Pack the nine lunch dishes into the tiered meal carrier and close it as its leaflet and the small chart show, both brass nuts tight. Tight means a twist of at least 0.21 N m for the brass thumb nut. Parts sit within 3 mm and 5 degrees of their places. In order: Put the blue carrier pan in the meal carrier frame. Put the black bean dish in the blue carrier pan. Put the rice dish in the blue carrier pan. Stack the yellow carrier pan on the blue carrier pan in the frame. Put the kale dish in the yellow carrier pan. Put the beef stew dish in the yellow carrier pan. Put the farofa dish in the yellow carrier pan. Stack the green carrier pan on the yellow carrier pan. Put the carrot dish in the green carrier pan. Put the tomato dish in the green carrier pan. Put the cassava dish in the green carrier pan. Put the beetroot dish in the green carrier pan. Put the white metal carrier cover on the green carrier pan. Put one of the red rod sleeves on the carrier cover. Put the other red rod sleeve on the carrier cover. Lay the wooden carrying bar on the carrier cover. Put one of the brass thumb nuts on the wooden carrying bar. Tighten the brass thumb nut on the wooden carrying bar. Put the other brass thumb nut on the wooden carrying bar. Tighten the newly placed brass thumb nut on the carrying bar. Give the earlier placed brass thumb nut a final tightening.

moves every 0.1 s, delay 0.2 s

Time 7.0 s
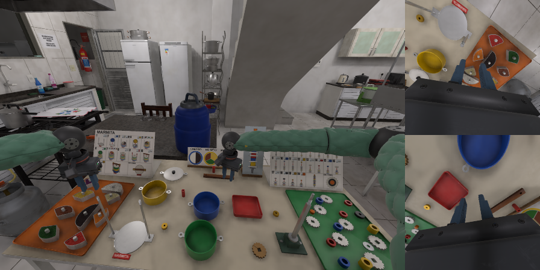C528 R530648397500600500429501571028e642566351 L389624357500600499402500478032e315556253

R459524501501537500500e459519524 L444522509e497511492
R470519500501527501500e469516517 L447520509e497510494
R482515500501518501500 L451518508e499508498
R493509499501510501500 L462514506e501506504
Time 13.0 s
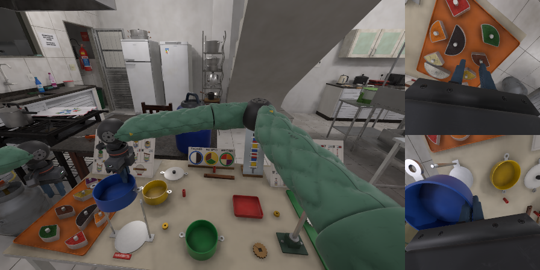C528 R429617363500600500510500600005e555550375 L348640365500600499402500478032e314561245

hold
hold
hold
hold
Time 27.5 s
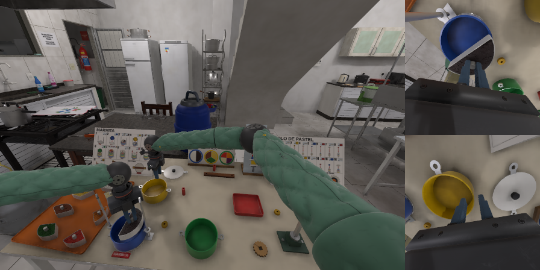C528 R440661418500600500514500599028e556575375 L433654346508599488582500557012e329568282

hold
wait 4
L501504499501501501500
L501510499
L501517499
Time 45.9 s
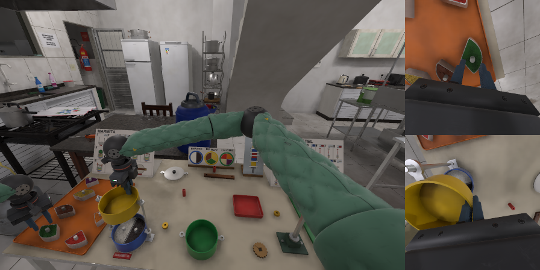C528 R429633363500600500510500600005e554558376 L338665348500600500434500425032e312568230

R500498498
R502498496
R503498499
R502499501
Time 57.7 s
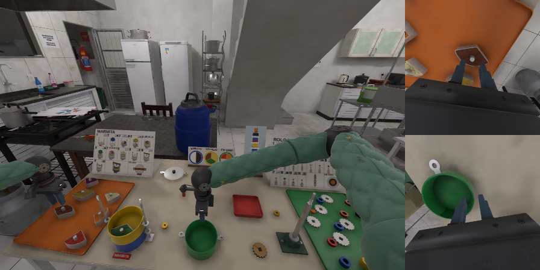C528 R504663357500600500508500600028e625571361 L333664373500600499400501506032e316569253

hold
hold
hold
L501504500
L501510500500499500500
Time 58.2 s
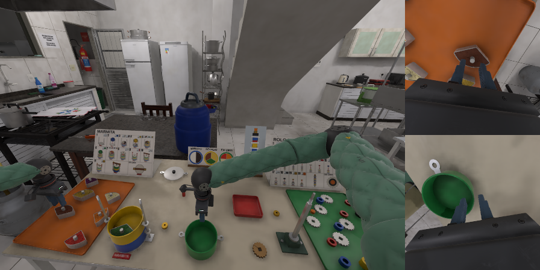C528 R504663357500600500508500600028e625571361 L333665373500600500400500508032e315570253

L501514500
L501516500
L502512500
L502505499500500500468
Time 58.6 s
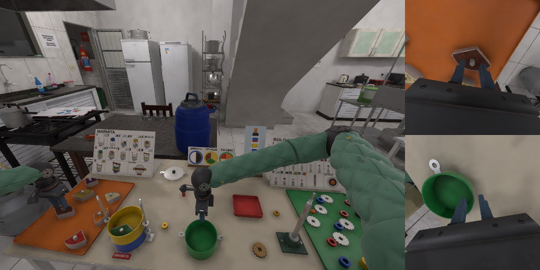C528 R504663357500600500508500600028e625571361 L332672374500600500400500507032e316572255

L501500499
L501498499
hold
hold
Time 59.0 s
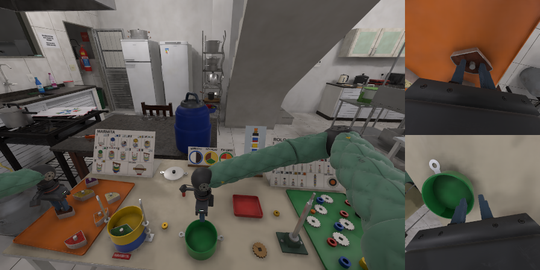C528 R504663357500600500508500600028e625571361 L333674374500600500400500507020e316573255

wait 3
L501492499e503497509
L502483499
L504469499500499500500
L508458497500497500500
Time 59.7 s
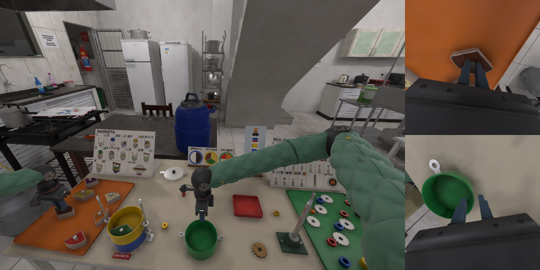C528 R504664357500600500508500600028e625571361 L333673374500600500400500507012e316572255

L517449495500494501500
Re496502502 L525448493500491500500e500484500
L534450492500488500500
L539454490499486500500
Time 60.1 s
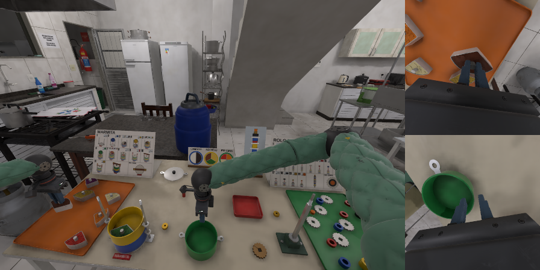C528 R504664357500600500508500600028e625571361 L338654372500600500400500500012e315565250

L542456489499485500500
L543458489500485499500
L545459489500485499500e504486511
L546460488499484500500
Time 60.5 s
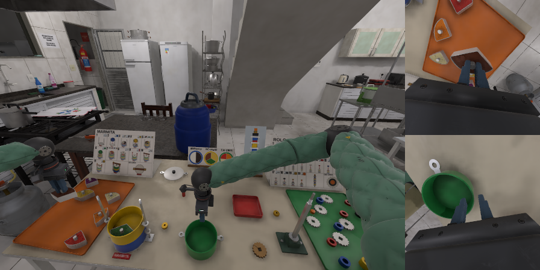C528 R504663357500600500508500600028e624570361 L355634368499600500402500479012e314560249

L549463487499482500500
L552467487500481499500
L553473487500481500500e508487521
L556476486500480500500e510485525
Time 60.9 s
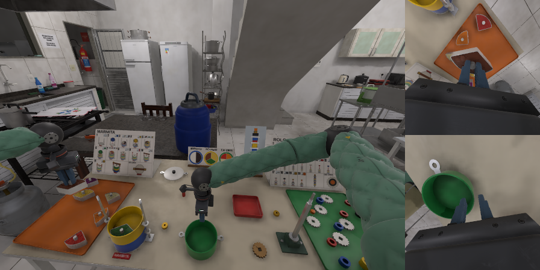C528 R504663357500600500508500600028e624570362 L374618363500600500411500455012e315554252

L558480486500480500500
L559484485500479499500
L556489485499480499500
L550494487499482499500e514493531
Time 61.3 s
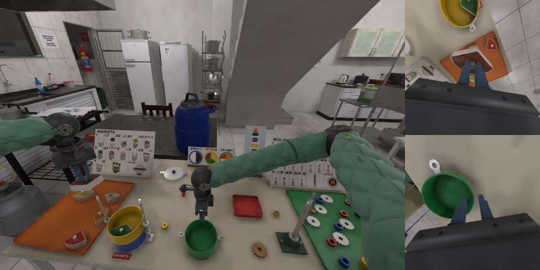C528 R504663357500600500508500600028e624570362 L395610358499600500426500433012e318549258

L537508490500487500500e511497525
L523523493500492500500e508505519
L512538496500496499500
L503547499
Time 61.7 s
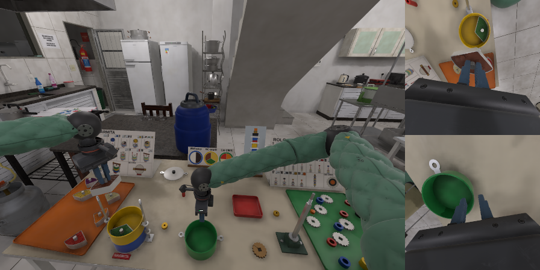C528 R504664357500600500508500600028e623570361 L416609353499600500446500416012e322546269

L500551499
L500549499e503520510
L501538499
L501527499
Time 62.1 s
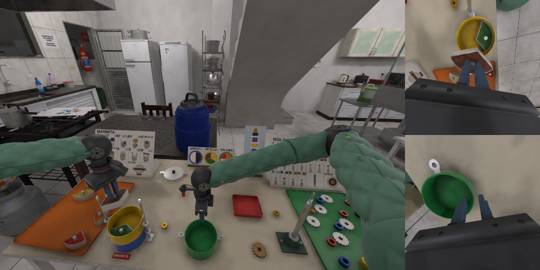C528 R504663357500600500508500600028e624570361 L419629352500600499449500414012e323554272

L501516499
L501507499
hold
hold
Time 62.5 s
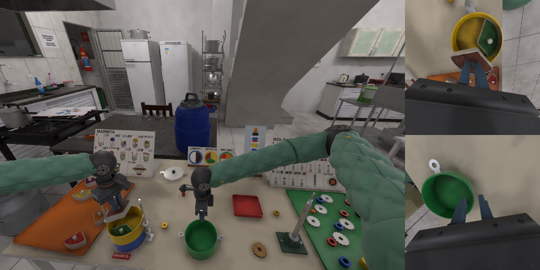C528 R504663357500600500508500600028e624570361 L418643352500600500449500414012e323559274

hold
L501498499
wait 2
L501503498
L501510498
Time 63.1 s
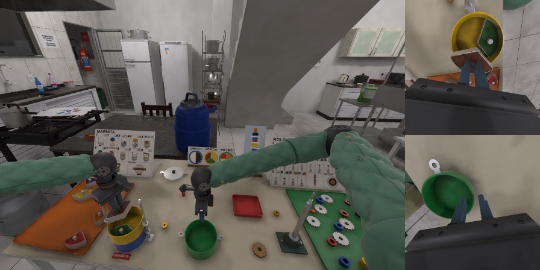C528 R504663357500600500508500600028e624570361 L418643352500600500449500414012e323560274

L501518499
L501523499
L500523499e504510508
L500519499e503506508
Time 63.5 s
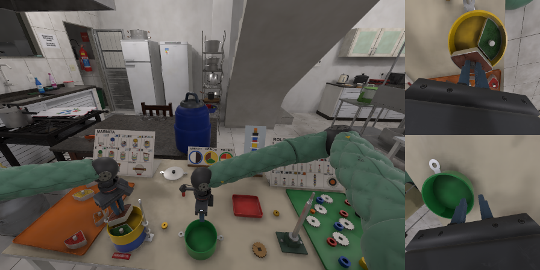C528 R504663357500600500508500600028e624570361 L418651352500600500449500414012e324564275

L501512499e504507507
L501506499
hold
L501499499500500501510
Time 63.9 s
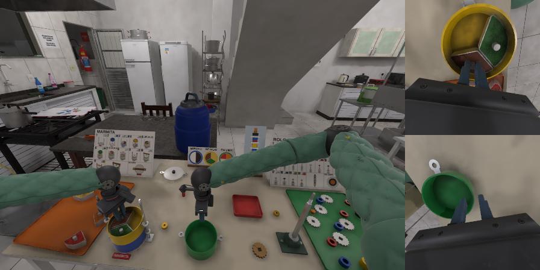C528 R504663357500600500508500600028e624570361 L418658352500600500449500414012e324566276

hold
hold
hold
hold
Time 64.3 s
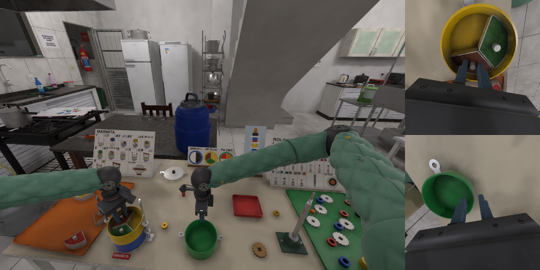C528 R504663357500600500508500600028e624570361 L418658352500600500449499414022e324566276

hold
L500492499
L500484499
L501477499
L501473499
L501470500e500489500
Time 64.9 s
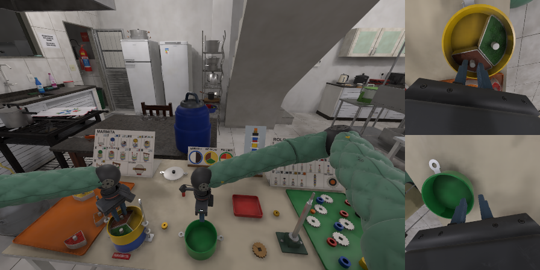C528 R504663357500600500508500600028e624570361 L418655352500600500449500414022e324565276

L501467499e500486500
L502460499500501500500e501484500
L500452500e501480499
L494448503500502500500e499481495
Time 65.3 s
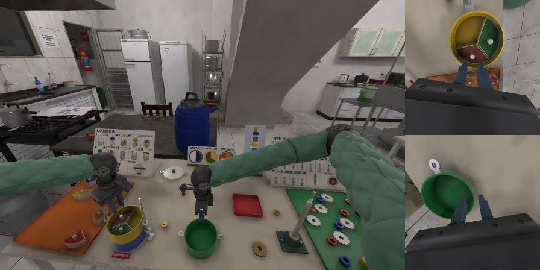C528 R504663357500600500508500600028e624570361 L418640352500600500449500414022e323557273

L486448509500504500510e499481494
L473462516500508501500
L462478523501511501500
L453492528501514501500
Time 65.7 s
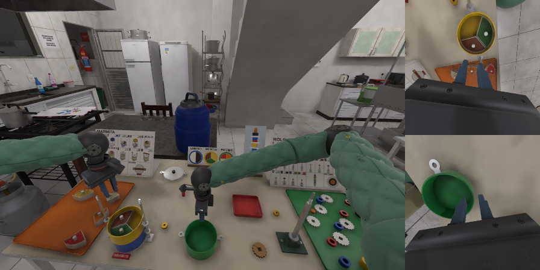C528 R504663357500600500508500600028e624570362 L415621354500600500446500416022e322550270

L449502530501515501500
L448508531501515501500e499507500
L450511530501514502500e501505504
L451514529501514502500e502508507
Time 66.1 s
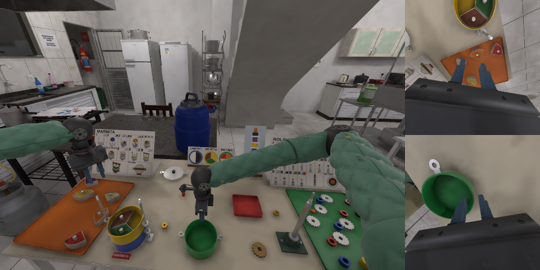C528 R504663357500600500508500600028e624570362 L392617368499600502428501431032e320551264

L451518529502515501500e502512508
L453521528502514501500e503512510
L453525527502514501500e505511514
L455528526502513502500
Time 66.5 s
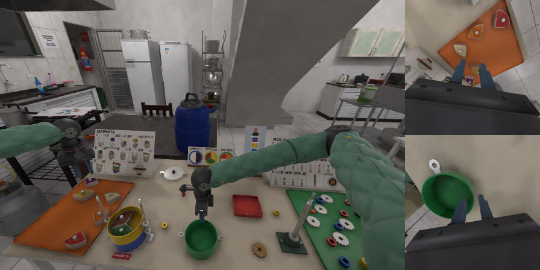C528 R504664357500600500508500600028e624570361 L370625381499600503415501448032e319556264

L455529526502513502500
L459535524502512501500
L464540521502511501500
L473545515501508501500e510522521
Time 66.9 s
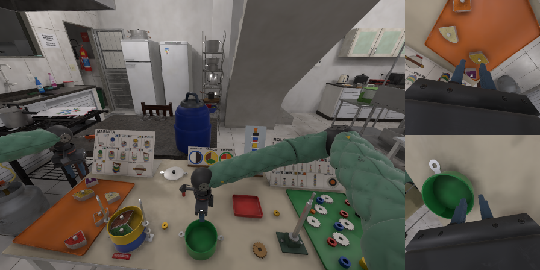C528 R504663357500600500508500600028e624570361 L350638392499600505406500466032e321561268

L484546510501505501500e510521520
L493540505e510518518
Re498504501 L498529501501501501500
L501516499
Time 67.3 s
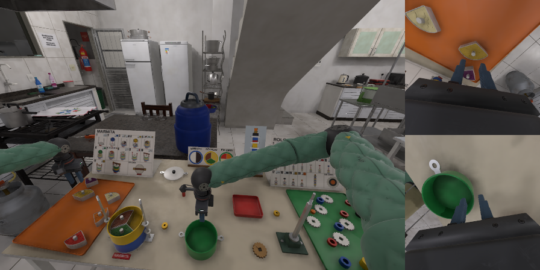C528 R504662357500600500508500600028e625569361 L339657399499600506403500477032e324568273

L502510498
hold
hold
hold
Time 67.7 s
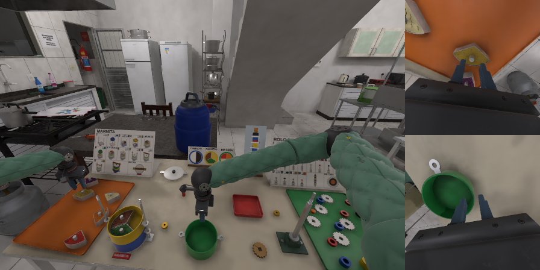C528 R504663357500600500508500600028e625571361 L339665399499600507403500477032e324571274

hold
hold
L502498500
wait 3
L502503499
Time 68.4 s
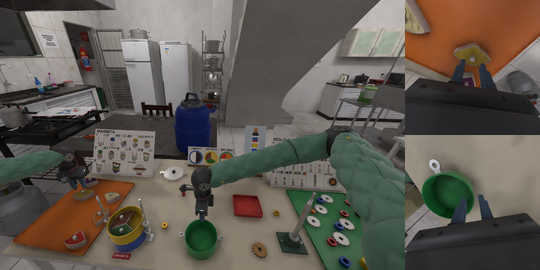C528 R504663357500600500508500600028e625571361 L339665399498600507403500477032e324571274

L502508500500499500500
L502513500e508506514
L501516499e508507514
L501512499e507509512
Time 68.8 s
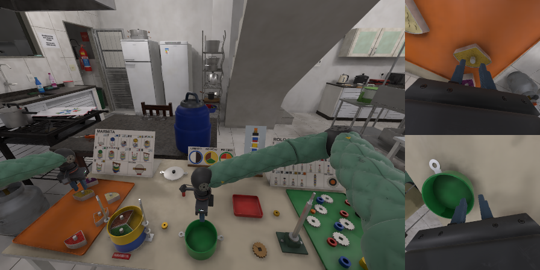C528 R504663357500600500508500600028e625571361 L339668399499600507403500476032e324572275

L501506498500500500468
L501500499
hold
hold
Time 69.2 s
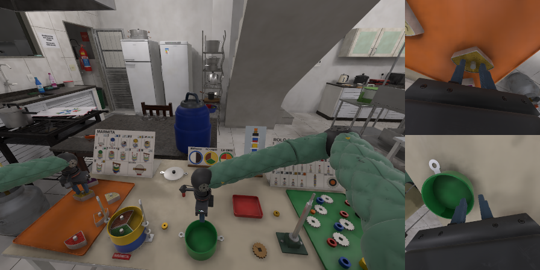C528 R504664357500600500508500600028e624571361 L339674399499600506403500476031e325574276

hold
hold
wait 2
L502491499
L504483498500501500500
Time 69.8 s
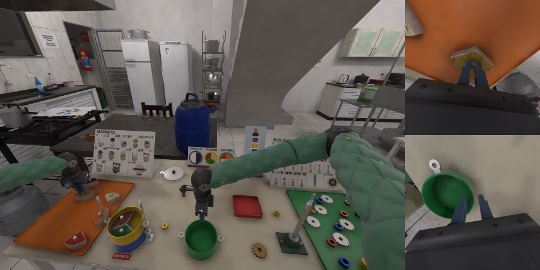C528 R504664357500600500508500600028e624571361 L339674399499600506403500476012e325575276

L514475492500505500500
L526470485500511500500
L538469480500516500500
L547468477500519500500e497488495
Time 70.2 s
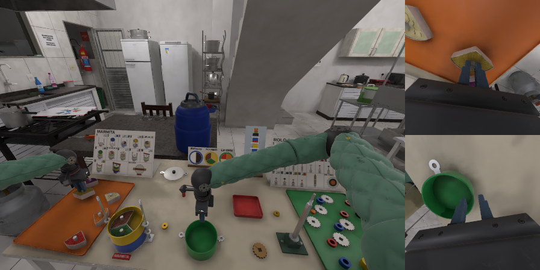C528 R504664357500600500508500600028e625571361 L344667397499600507402500482012e324572274

L550471475500520500500e498488496
L552470474499521500500e499492498
Re495501502 L551472473499521500500e500492500
L552475473499521499500e502493504
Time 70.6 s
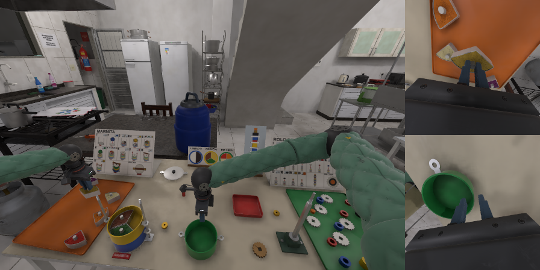C528 R504663357500600500508500600028e624571361 L366652386501600507401500514012e320565267

L554475473500522499500e503493506
L554477472500523500500e503494507
L554481472499523500500e504495510
L555484472499523500500e507495516
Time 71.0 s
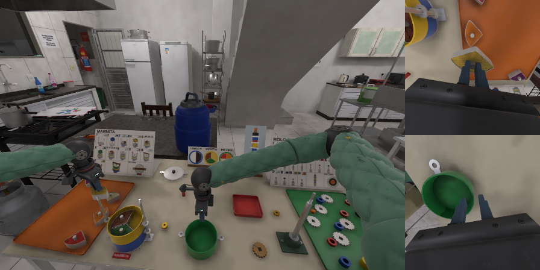C528 R504663357500600500508500600028e624571361 L388642374503600507411500546012e320561265

L556487471499523500500e508497518
L556487471500523499500e509497519
L555490471500523499500e512498523
L554490472500522500500
